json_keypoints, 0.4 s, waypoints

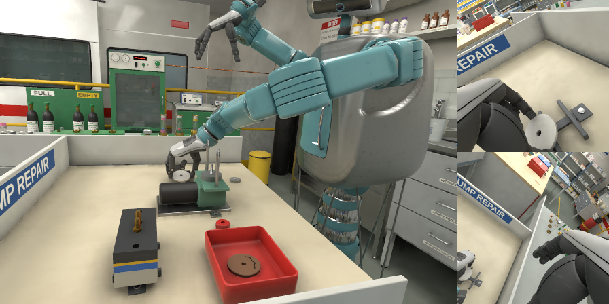R 465 -33 368, 0 0 -100, 100 0 0, 96, tips 15 -12 123, 21 106 124, 4 106 125. L 565 58 19, 7 -27 -96, -99 -17 -2, 32, tips 15 -14 124, 15 -78 126, 6 -44 71. Base. Camera 535 834 284, -13 -96 -24, -99 12 6
{"right": {"points": [464.7, -32.8, 488.4, 406.6, -32.7, 368.4, 522.6, -32.8, 368.3], "thumb": [15.0, -12.0, 123.1], "index": [21.2, 105.6, 124.3], "middle": [4.0, 106.3, 125.3]}, "left": {"points": [556.4, 90.6, 134.0, 539.2, 53.6, 18.2, 590.2, 62.2, 19.5], "thumb": [15.4, -14.0, 124.2], "index": [15.5, -78.0, 125.6], "middle": [6.2, -43.7, 70.9]}, "base": [0.0, 0.0, 0.000]}

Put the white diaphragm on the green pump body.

{"right": {"points": [464.4, -32.9, 488.6, 406.3, -32.8, 368.7, 522.3, -32.8, 368.6]}, "left": {"points": [554.8, 94.7, 169.6, 545.1, 60.4, 53.6, 581.4, 66.5, 54.6], "thumb": [15.9, -24.6, 123.4], "index": [16.1, -68.4, 124.7], "middle": [6.2, -43.7, 66.9]}, "base": [-0.1, -0.1, 0.000]}
